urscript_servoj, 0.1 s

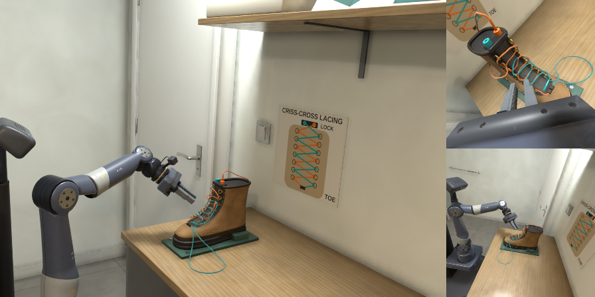R joints -24 5 73 -46 73 69, 516 35 156, 67 -45 -59, -63 -76 -13, 16. Torso joints 172. Base. Camera -205 -1167 642, 56 80 -21, 83 -56 6
servoj([-0.4174, 0.0825, 1.2685, -0.8008, 1.2744, 1.2094])
rq_move(217)
set_torso([0.172])
set_base([0.000, 0.000, 0.0000])

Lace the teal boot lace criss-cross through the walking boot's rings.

servoj([-0.2832, 0.0080, 1.2772, -0.5374, 1.1721, 0.9340])
set_base([0.000, 0.000, 0.0001])
